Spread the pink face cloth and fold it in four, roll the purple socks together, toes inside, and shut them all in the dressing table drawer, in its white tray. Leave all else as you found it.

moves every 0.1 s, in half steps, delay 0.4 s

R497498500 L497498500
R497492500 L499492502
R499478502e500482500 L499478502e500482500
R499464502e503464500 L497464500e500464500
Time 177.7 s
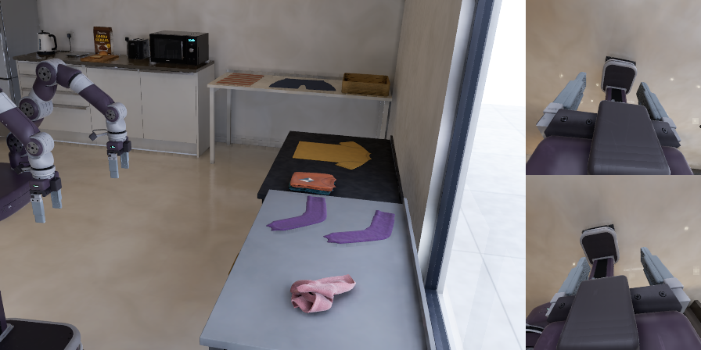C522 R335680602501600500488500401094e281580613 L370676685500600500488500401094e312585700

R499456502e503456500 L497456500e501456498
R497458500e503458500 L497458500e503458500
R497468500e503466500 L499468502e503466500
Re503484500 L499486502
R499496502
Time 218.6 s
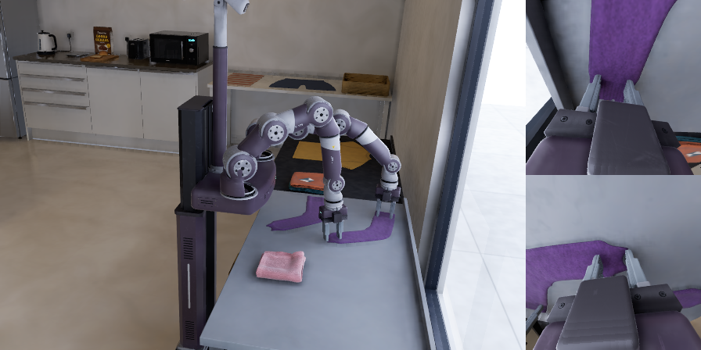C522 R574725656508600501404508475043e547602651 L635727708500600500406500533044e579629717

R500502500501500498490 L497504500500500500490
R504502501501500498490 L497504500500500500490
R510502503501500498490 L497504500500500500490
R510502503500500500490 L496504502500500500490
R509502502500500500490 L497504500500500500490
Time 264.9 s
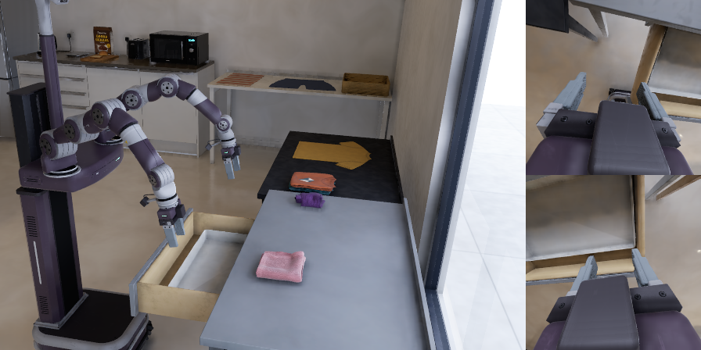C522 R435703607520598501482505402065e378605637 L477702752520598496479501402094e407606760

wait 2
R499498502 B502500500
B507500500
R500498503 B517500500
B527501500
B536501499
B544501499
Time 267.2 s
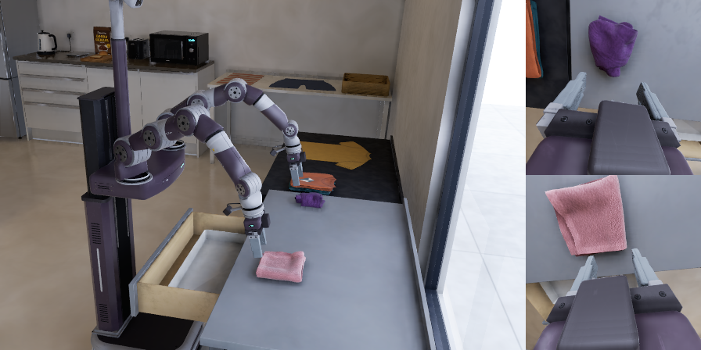C522 R505703594520598501482505402065e447605624 L547702739520598496478501402094e477606747

hold
hold
hold
hold
hold
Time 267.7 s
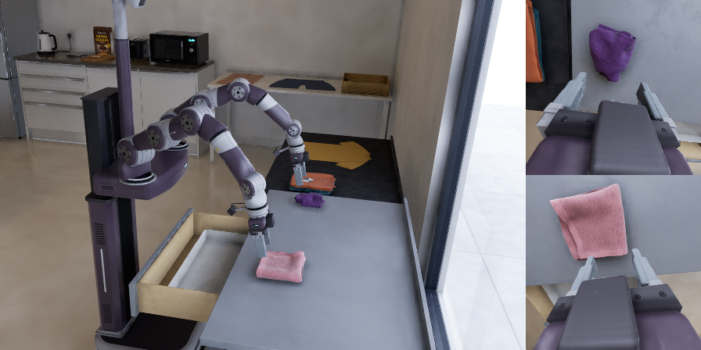C522 R507702594520598501482505402065e450605624 L549701738520598496478501402094e480606747

hold
hold
R507508498501500498497 L503506503
R516518493504498498500 L509514502
R530532486506498500500 L514526502500500503500
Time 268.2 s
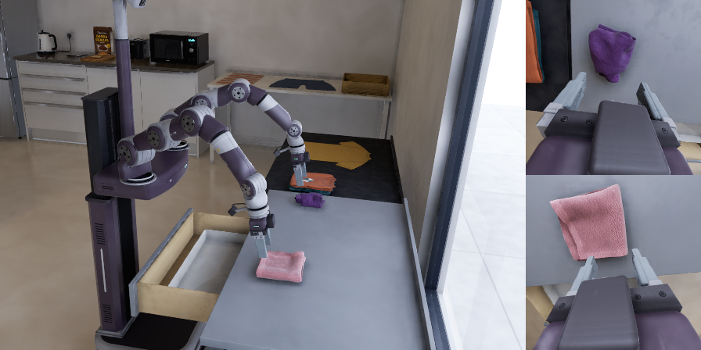C522 R507703593520598501482505402065e450605624 L550702738520598496478501402094e480607747

R541544482507498498500 L519538503
R540550484505498497500 L519546503
R532548487505498497500 L517548501499500502500
R516542493503498497500 L511548499
R507538498 L508550499
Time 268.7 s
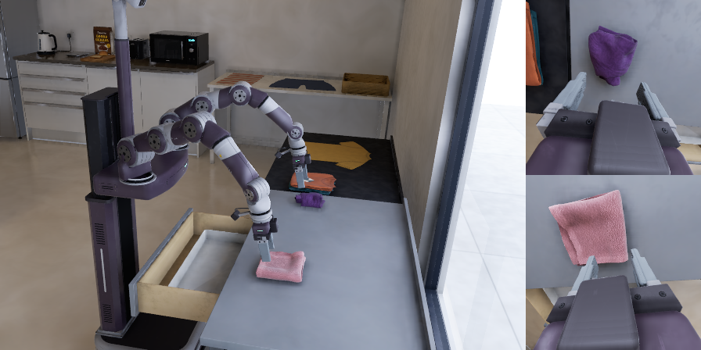C522 R511706592520598504483508402062e453612622 L552705739519598496478500402094e483611747

R503536500 L507548501
R502532501 L506544500
R502524501 L504534498
R502516501500500500460 L503522500501500498460
R501514508500500500460 L502510501501500498460
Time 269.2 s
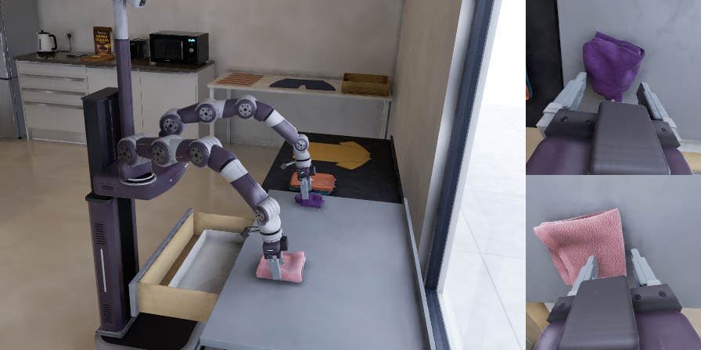C522 R519719589521597509485512402062e457630618 L557719738517598496478500402094e488625747

R501512514498500499460 L500504500500500500460
R500516513497500500490 L500504497499500502490
R500516513499500502490 L498502496499500502490
R498518509500500503491 L497502497499500502490
R496516507500500503491 L497504500499500502490
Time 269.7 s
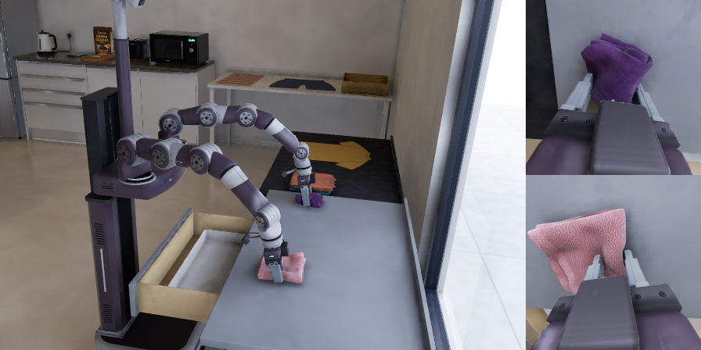C522 R520723589522597509485513402025e458635618 L558726739518598497478501402057e489632746

R496512507499500502492 L497502500499500502490
R498504509499500502493 L497496500499500502490
R497482516499502502493 L492484501500500500490
R497458526496502502493 L487470502500500500490
R492432538493502502500 L477452502500500500490
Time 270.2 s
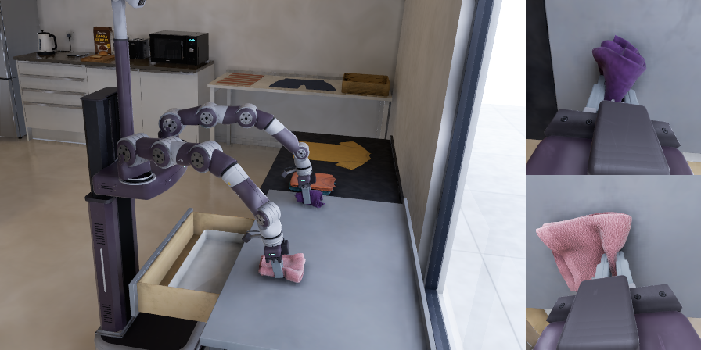C522 R520723591522597509485512402014e458633619 L558726738518598496478500402030e489633746

R485416545493500502500 L463444498500498500490
R474414549493500502500 L446450486500498500490
R466422550493502502500 L431464473499498502490
R462426552492502504500 L423474464
R462436549492500504500 L422482463
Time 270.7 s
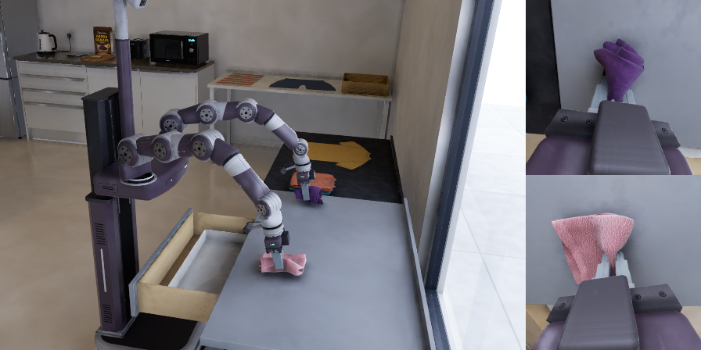C522 R520715596521598505484509402013e458622623 L556721738518598496478500402022e487625747

R468450538 L436488470
R478468526497502503500 L459492481502498501500
R490484512499502502500 L479496490
hold
hold
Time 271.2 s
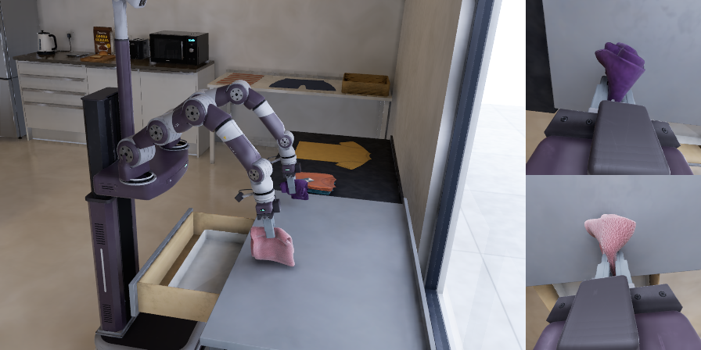C522 R511695609520598498483501402013e450597635 L538711731519598496480500402022e478606742

hold
hold
hold
hold
hold
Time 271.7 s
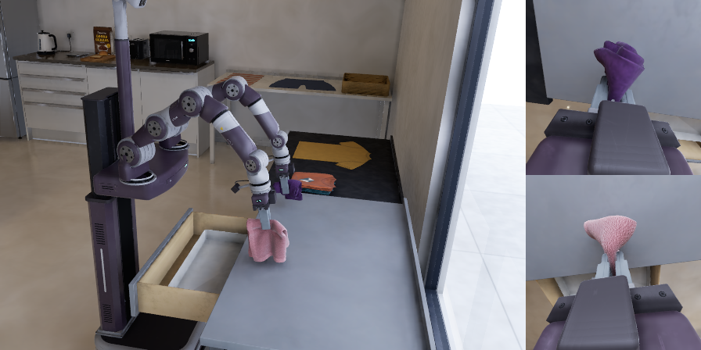C522 R509691612519598497482500402013e448593637 L533711728518598497481500402022e476603740

hold
hold
hold
hold
hold
